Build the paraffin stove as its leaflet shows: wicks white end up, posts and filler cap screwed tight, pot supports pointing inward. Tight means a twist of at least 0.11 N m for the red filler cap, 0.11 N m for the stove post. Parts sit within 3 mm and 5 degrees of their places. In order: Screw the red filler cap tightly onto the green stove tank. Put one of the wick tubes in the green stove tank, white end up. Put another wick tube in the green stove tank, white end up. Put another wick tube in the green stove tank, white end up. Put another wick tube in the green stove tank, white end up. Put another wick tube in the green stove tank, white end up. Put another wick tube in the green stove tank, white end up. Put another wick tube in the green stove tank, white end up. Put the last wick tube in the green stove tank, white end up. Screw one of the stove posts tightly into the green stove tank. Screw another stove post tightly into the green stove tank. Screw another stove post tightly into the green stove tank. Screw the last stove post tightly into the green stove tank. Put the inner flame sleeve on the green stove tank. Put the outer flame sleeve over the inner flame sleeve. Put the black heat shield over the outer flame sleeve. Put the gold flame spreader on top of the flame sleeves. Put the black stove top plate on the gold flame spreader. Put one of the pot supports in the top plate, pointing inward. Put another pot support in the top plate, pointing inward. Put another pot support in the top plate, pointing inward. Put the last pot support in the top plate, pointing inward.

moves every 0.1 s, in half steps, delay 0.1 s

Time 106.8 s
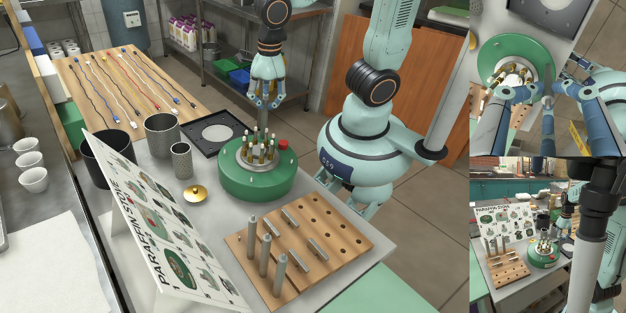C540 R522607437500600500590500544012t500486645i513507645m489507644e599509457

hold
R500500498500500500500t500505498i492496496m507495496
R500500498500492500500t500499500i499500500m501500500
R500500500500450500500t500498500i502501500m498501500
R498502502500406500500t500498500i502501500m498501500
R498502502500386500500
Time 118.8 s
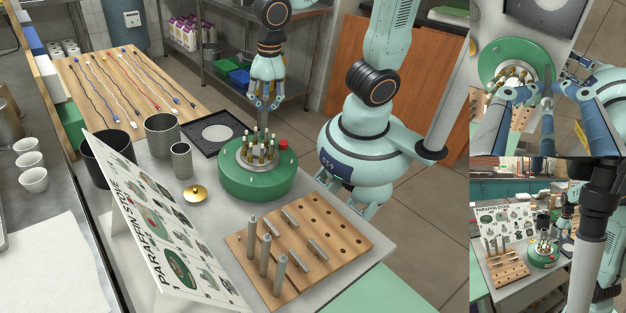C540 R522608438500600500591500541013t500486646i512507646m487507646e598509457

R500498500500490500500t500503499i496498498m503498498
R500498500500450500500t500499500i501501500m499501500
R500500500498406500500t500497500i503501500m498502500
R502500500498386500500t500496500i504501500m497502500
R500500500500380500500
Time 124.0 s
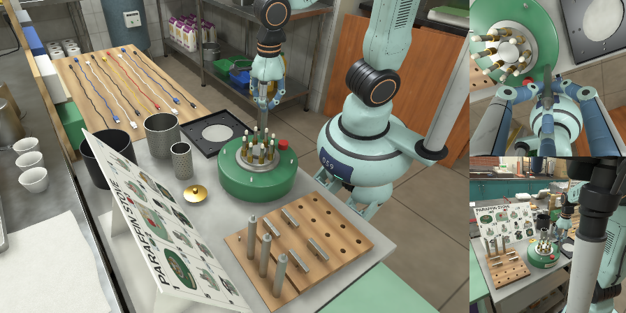C540 R522608438500600500547500588013t500486646i512507646m488507647e598509457

R500500500500614500500
R500500500500570500500
hold
Rt500509496i488496494m511491493
R500500500500500500500t500507497i490497495m509493494
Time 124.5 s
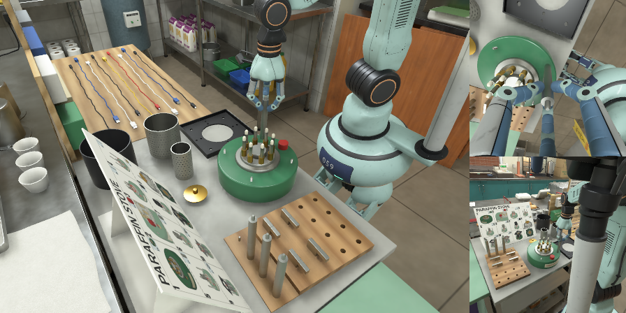C540 R522608438500600500591500541013t500486646i513507646m488507647e598509457

Rt500505498i492498497m507494496
Rt500502499i497499499m503498499
R500498500500492500500t500499500i501500500m499500500
R500498500500452500500t500497500i503501500m498501500
R500500500500408500500t500496500i503502500m497502500
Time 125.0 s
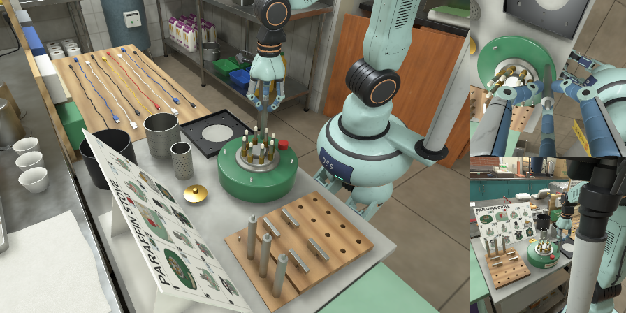C540 R522608438500600500588500548016t500484647i514508647m486508647e598509457

R500500500500388500500
R500500502500382500500m498502500
R500500502498382500500
R500500500498382500500i501500500
R500500500500382500500
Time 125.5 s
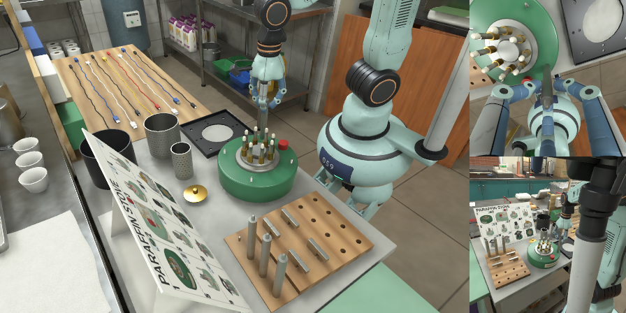C540 R522608438500600500514500599022t500481647i516509647m483510647e598509457

R500500500500384500500
R500500500498384500500i501501500
R500500500498382500500
R500500500500384500500
R500500500500384500500
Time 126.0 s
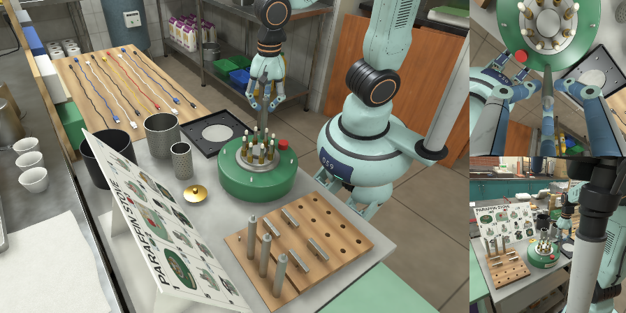C540 R522608438500600500412500548024t500481647i517510647m483510647e598509457

R500500500500384500500
R500500500500382500500
R500500500500382500500
R500500500500384500500
R500500500500384500500
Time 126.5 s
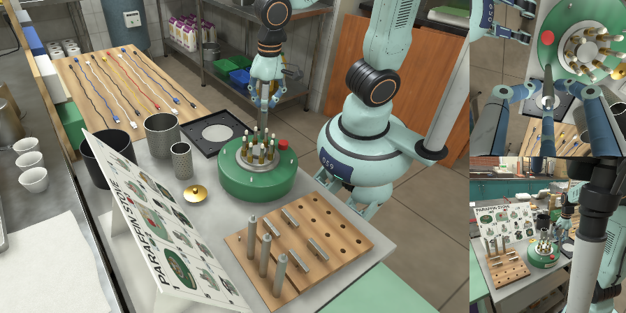C540 R522608438500600500411500454024t500481647i518510647m483510647e599509457

R500500500500382498500
R500500500500382498500
R500500500498384500500
R500500500498386500500
R500500500500384500500
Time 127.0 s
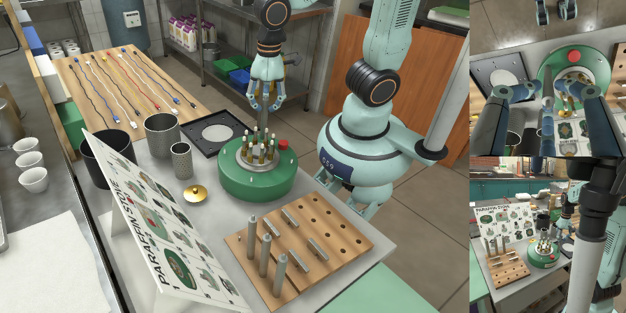C540 R522608438500600500501500400024t500481647i518510647m483510647e598509457

R500500500500384500500
R500500500500382500500
R500500500500382500500
R500500500498390500500t500505500i496497500m505497500
R500500500498432500500
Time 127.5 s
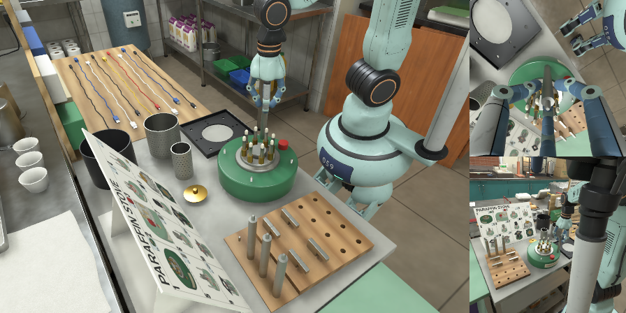C540 R522608438500600500589500454024t500481647i518510647m483510647e598509457

R500500500500474502500t500505500i495497500m505497500
Rt500501500i495498500m501499499
R500500500500500500500t500499500i495498500
Rt500506497i493496496m509495495
Rt500516492i483490489m521488488
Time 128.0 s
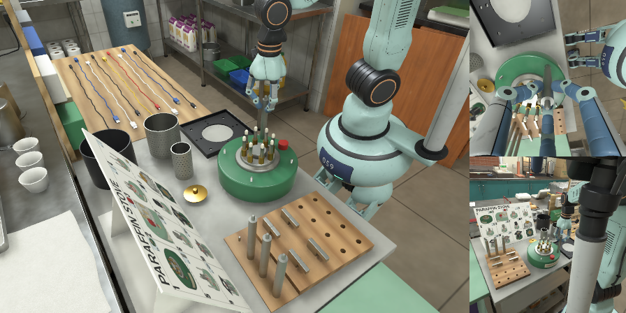C540 R522608438500600500599500484016t500484647i512507648m486508647e598509457

Rt500520489i478487483m526485483
R500500500500508500500
R500500500500548500500m524486484
R500500500500592500500t500518490
R500500500500612500500t500519489i476488483m524484483
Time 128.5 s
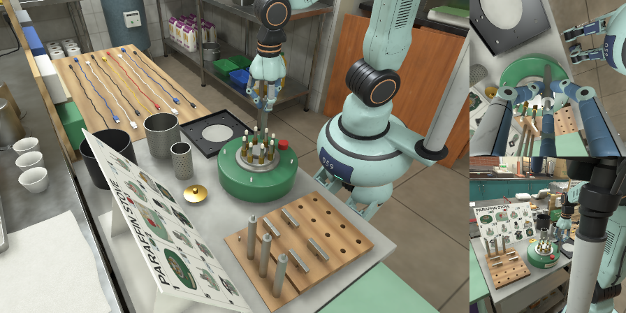C540 R522608438500600500587500450012t500486646i512506646m488508646e598509457

R500500500502614500500t500522487i473487480m527482480
R500500500502616500500t500524486i471485477m529481477
R500500500500618500500t500525485i469484476m530480475
R500500500500616500500
R500500500500616498500i469485475
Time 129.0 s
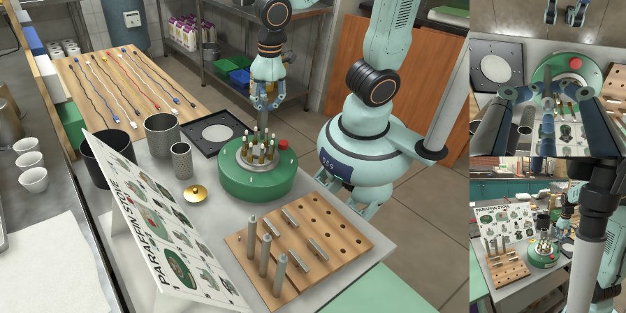C540 R522608438500600500507500400011t500487646i512506646m488508646e599509457

R498500500500616500500
R498500502500618500500
R500500502500618500500
R498500500500618500500
R498500502500618500500
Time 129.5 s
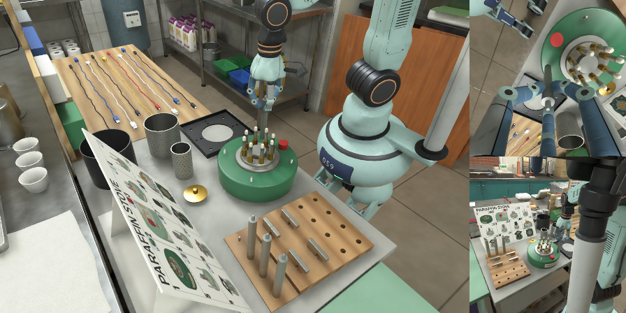C540 R522608438500600500415500448011t500487646i512506646m489508646e598509457

R500500502500616500500
R500500502500618500500
R500500502500618498500m529479476
R500500502500616498500
R500500502502606500500
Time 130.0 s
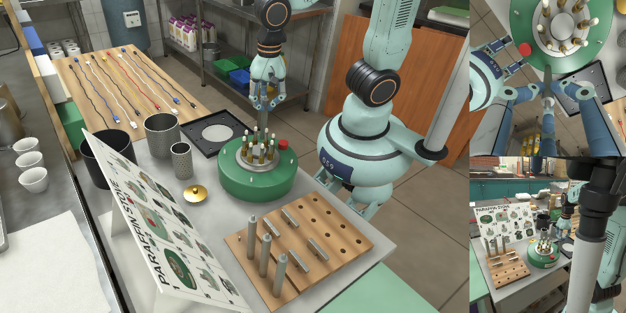C540 R522608438500600500414501551011t500487646i512506646m489508646e598509457

R500500502502568500500
R500500502500526500500
hold
hold
R500500502500518500500
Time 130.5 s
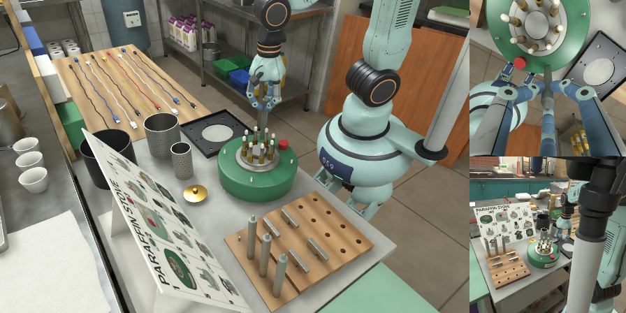C540 R522608438500600500443500582011t500487646i512506646m488508646e598509457

R500500502500536500500
R500500502500542500500
R500500502502542500500i468486475m529478475
R500500502502542500500
R502500502500542500500
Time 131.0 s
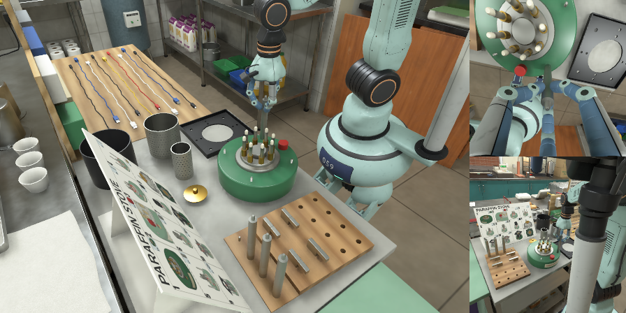C540 R521608438500600500473500596011t500487646i512506646m488508646e598509457

R502500502500544500500
R500500502500544500500
R500500502500544500500
R500500502500544500500
R500500502500544500500i467487475m528477476
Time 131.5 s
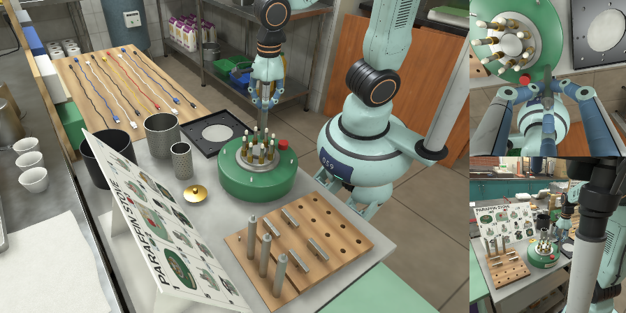C540 R522608438500600500513500599011t500487646i513505646m489508646e598509457

R500500502502542500500
R500500502502530500500
R500500500498490500500t500525484i466490474m525475476
hold
R500500502500492500500
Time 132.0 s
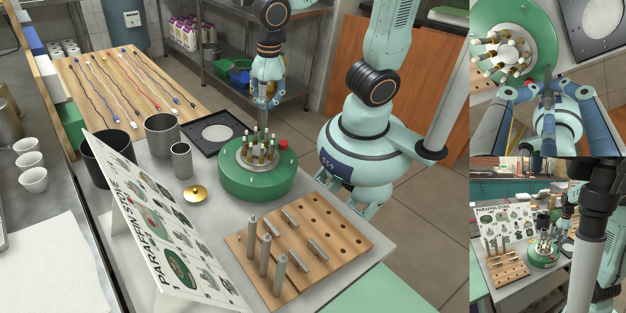C540 R522608438500600499529501596011t500487646i513504646m490509646e598509457

hold
Ri465490474m525474476
R500500500500504500500
R500500500500518500500
R500500500500528500500
R500500500500532500500i465491475m524473476
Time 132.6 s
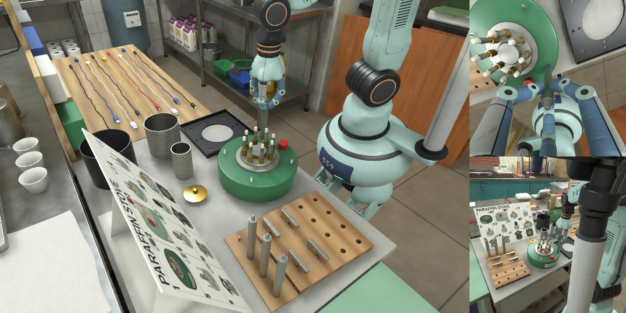C540 R522608438500600499535501594011t500487646i513504646m490509646e598509457

R500500500500488500500
hold
hold
hold
hold
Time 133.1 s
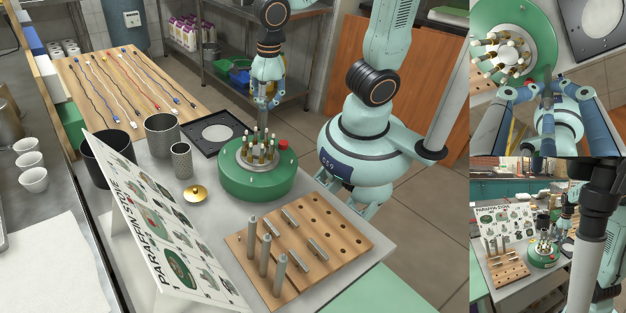C540 R522608438500600499533501595011t500487646i512505646m489508646e598509457

R500500500500516500500
R500500500500528500500t501525484i465492475m525472476
R500500500500534500500
R500500500500498500500
hold
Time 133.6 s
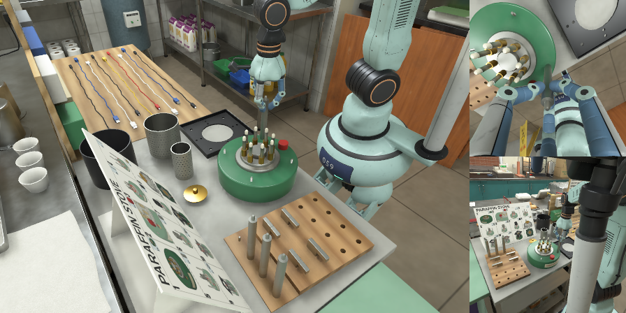C540 R522608438500600499547501588011t500487646i512504646m489509647e598509457

Rt501525484i465493475m524470475
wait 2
Rt501522487i470493480m525476478
R500498500t500510495i487496493m510488493
R500496500t500499500i501500500m499500500
R500494500t500497500i502502500m498501500
R500488500t500496500i503503500m496502500
R500478498t500494500i504504500m494502500
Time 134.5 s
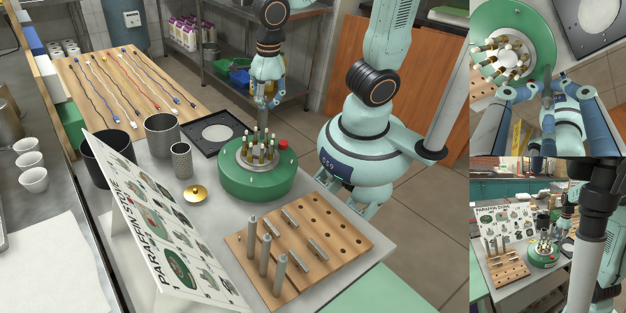C540 R521608438501600499541501591016t500484647i514505646m487511647e598509457

R500454496500494500500t500496500i504504500m495501499
R499432488500486500500m497500499
R495418462500470500500m499499500
R491418431500452500500t500498500i502502500m498500500
R487440401500438500500
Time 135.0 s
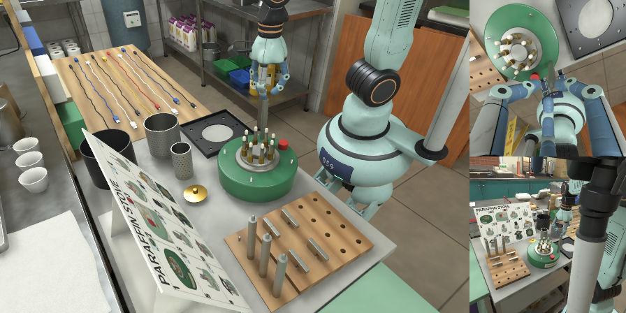C540 R521593434500600499530501595026t500479646i518510646m482511646e602509458

R486470383500430500500
R485498375498424500500
R483514371498418500500
R483524371498416500500
R485530375498418500500
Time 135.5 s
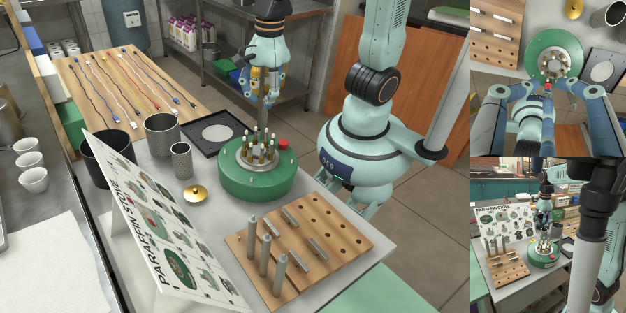C540 R517586403500600500464500593030t500477646i520512646m480512646e588511452

R485534373498416500500
R485536373498418500500
R485538375498424500500
R485544375498428500500
R486550385498438500500
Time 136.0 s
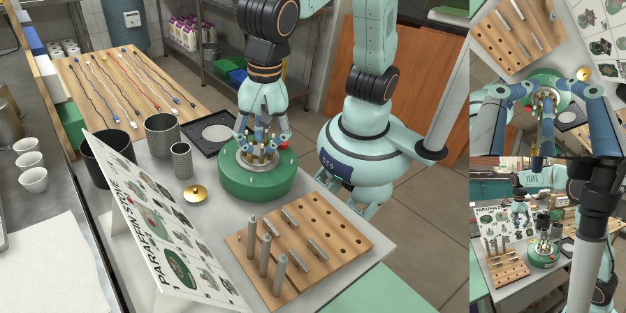C540 R513595366500600501408500538030t500477646i520512646m480512646e568524428

R487552399498450500500
R491552423498468500500
R493548449498486500500
R496536476
R499524490
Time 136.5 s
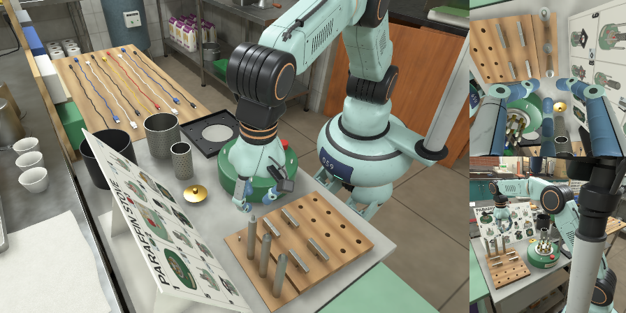C540 R510608346500600501400500507030t500477646i520512646m480512646e562536414

R500512498
hold
hold
hold
R498512502
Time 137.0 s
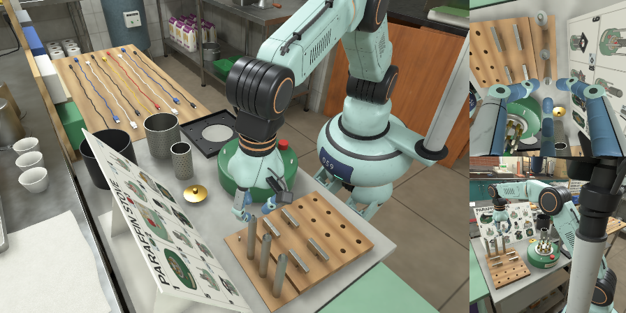C540 R510610345500600500400500508030t500477646i520512646m480512646e561536414

R498526502500498500500
R498532502
R500532500
R500532500
R500530500
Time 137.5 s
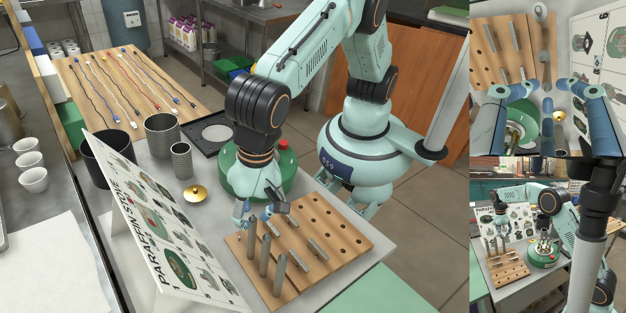C540 R510617345500600500400500507030t500477646i520512646m480512646e561537413

R500528500
R500524500
R500520500t500504499i495497498m505497498
R500516500t500502500i498499500m502499500
R500510500t500505499i494497498m506496498
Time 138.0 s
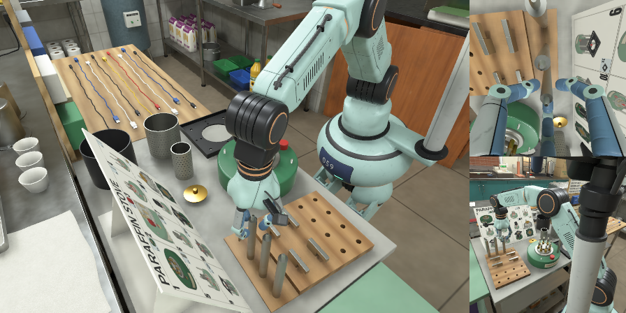C540 R510624345500600500400500507024t500480646i517510645m483510646e560539412

Rt500500501i500500501m499500501
Rt500504498i495497498m505497498
Rt500503501i499499502m502499502
Ri498499501m502499501
Rt500502501i499499501m502499501
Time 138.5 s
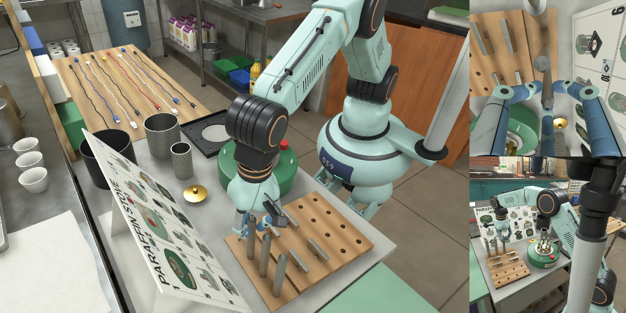C540 R510624345500600500400500507017t500483646i514509646m486508646e560539412

Rt500505500i496498500m504498500
Rt500501500i501500500m502499500
Rt500505497i493496496m507496496
Rt500511494i486492491m514492491
Rt500513493i484490490m516491490
Rt500510495i487493493m512493493
hold
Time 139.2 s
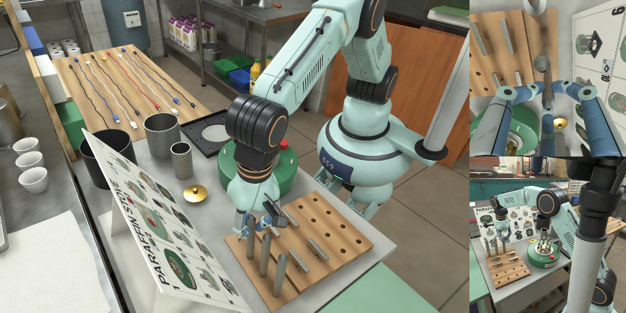C540 R510624345500600500400500507013t500486646i513508646m488507646e560539412

hold
R500494500i487492493
R500486500t500510495m513492492
R500474500i486492492
R500464504500498500500t500511495m514492492
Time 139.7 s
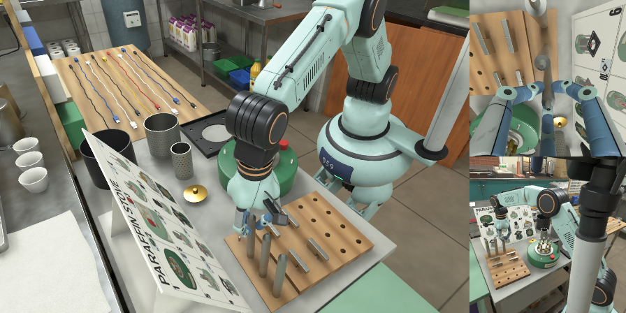C540 R510622345500600500400500507013t500486646i513508646m488507646e560538412

R497450520500482500500t500512494i485491491m515492491
R491442538500462500500t500513493i483490490m517491489
R486446559500434500500m517490489
R483456573500410500500
R483466575500400500500t500513493
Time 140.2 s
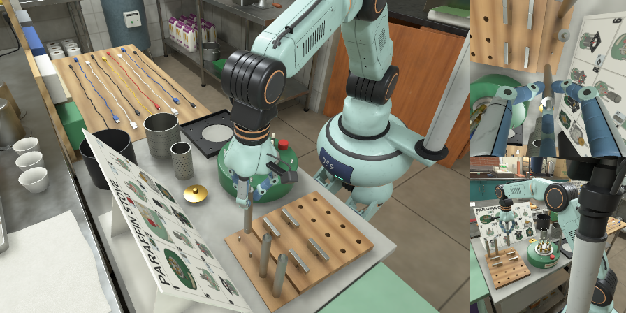C540 R507608357500600500408499461012t500486646i513508646m488507646e563530422

R483472573500398500500
R483478567500400500500
R486482565502400500500
R486484565502398500500
R486484563502398500500
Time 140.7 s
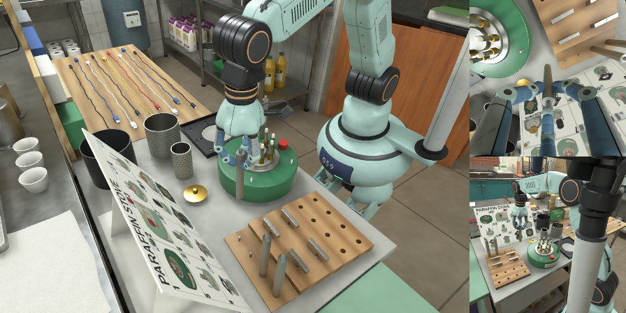C540 R503603376500600499477499403012t500486646i513508646m488507646e566523433

R486484565502398500500
R486486563502400500500
R484488565500398500500
R486490565500400500500
R485490569502402500500
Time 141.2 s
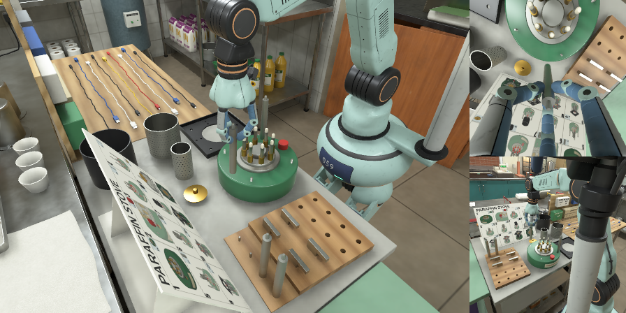C540 R499599392500600499558499419012t500486646i513508646m488507646e569520439

R483490575502400500500
R481496579500402500500
R480502583500406500500
R485512573502430500500
R488522555502456502500
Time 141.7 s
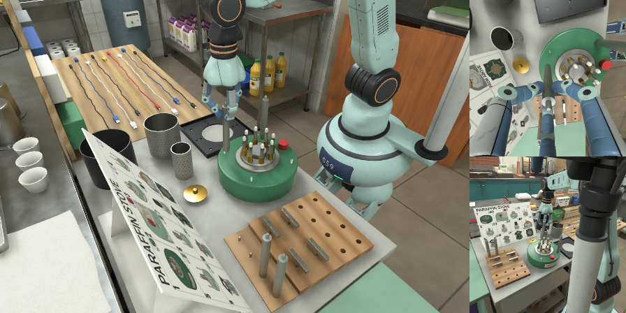C540 R494599414500600499600500498012t500486646i513508646m488507646e572517447

R492524534500478502500
R497518514
R500510504502500500500
R500504500
hold
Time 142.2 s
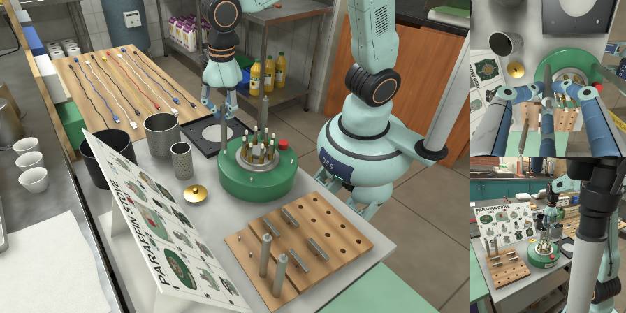C540 R493603419500600500600500508012t500486646i513508646m488507646e571517448

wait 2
R500502500
R502506502
R502508502
R500508500
R500508500
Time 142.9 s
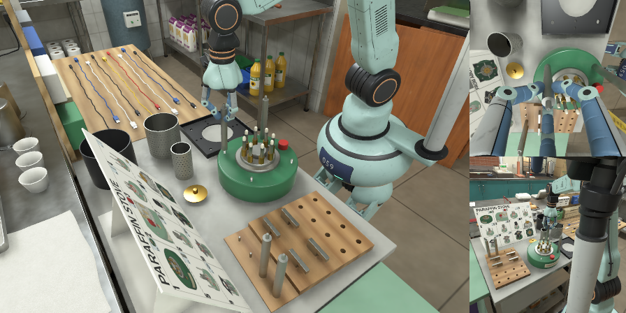C540 R493605419500600500600500508012t500486646i513508646m488507646e571517448

R500510500
R500510500
R500508500
R500508500
R500508500
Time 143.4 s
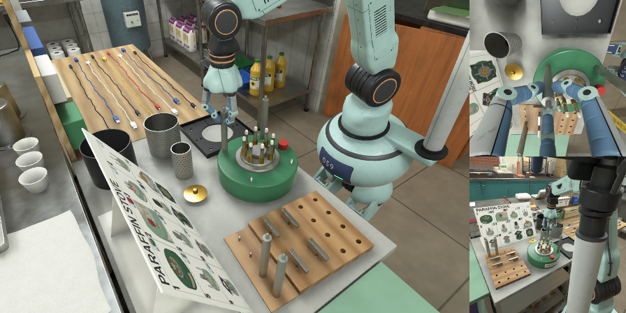C540 R493607419500600500600500508012t500486646i513508646m488507646e570517447

hold
hold
R500506500500550500500
R500506502500600500500
R500504502500620500500
R498506502500620498500
